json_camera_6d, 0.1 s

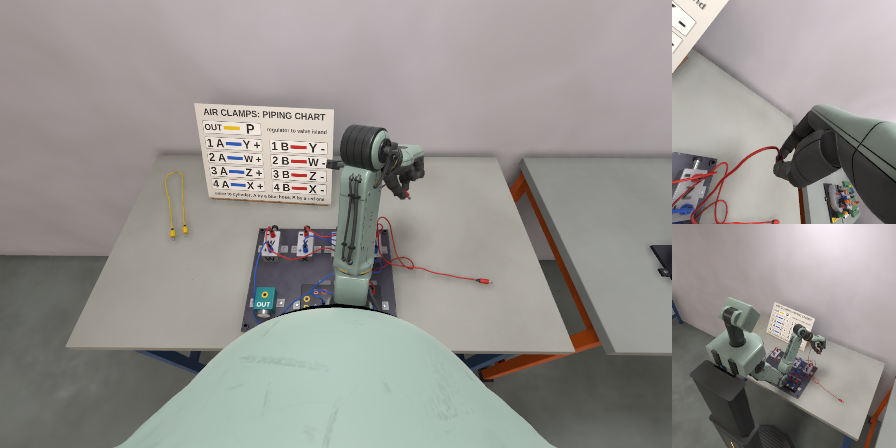R 166 -84 739, 33 62 71, 46 -76 45, 0, tips 19 44 148, 21 71 150, 8 54 76, -13 52 67. Base. Head 0 56. Camera 811, 0 -56 -83
{"arm": {"position": [0.166, -0.084, 0.739], "rotation": [-0.825, -0.177, 0.537, 0.459, -0.764, 0.453], "gripper": 0.000, "thumb": [0.019, 0.044, 0.148], "index": [0.021, 0.071, 0.150], "middle": [0.008, 0.054, 0.076], "ring": [-0.013, 0.052, 0.067]}, "base": [0.000, 0.000, 0.000], "head": [0.001, 0.977]}

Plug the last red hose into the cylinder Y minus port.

{"arm": {"position": [0.135, -0.088, 0.741], "rotation": [-0.867, -0.277, 0.414, 0.461, -0.760, 0.458], "gripper": 0.000, "thumb": [0.022, 0.064, 0.142], "index": [0.025, 0.052, 0.143], "middle": [0.008, 0.054, 0.076], "ring": [-0.013, 0.052, 0.067]}, "base": [0.000, 0.000, 0.000], "head": [0.001, 0.977]}
